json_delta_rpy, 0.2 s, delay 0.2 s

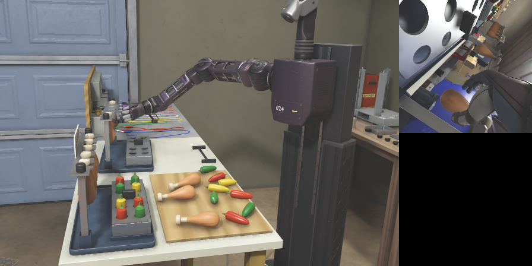R 394 -685 140, 66 -71 -24, 73 69 -1, 48, tips 12 9 104, 20 69 105, 5 70 105, -8 34 53, -18 33 48. Base. Camera 1250 766 535, -65 -71 -27, -74 67 2

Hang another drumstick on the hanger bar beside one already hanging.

{"arm": {"position": {"x": -11.0, "y": 35.9, "z": 41.6}, "grip": 0.62}}
